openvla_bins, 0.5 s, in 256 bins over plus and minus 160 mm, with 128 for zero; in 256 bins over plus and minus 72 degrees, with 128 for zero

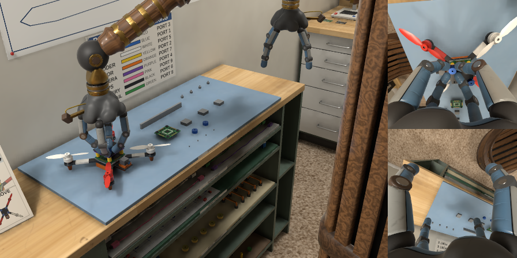R 343 -269 1546, 3 87 49, -83 30 -47, 195, tips 0 -110 179, 109 0 179, 0 109 179, -109 0 179. L -252 55 1227, 4 87 49, -100 5 -2, 22, tips 0 22 179, 21 0 179, 0 -20 179, -20 1 179. Base. Camera 1598, -3 -87 -49

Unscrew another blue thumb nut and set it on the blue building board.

128 128 128 128 128 128 255 128 128 128 128 128 128 128 128 128 128 128 128 127 128 128 129 157 144 37 128 128 128 128 128 128 128 128 128 128 128 128 128 128 128
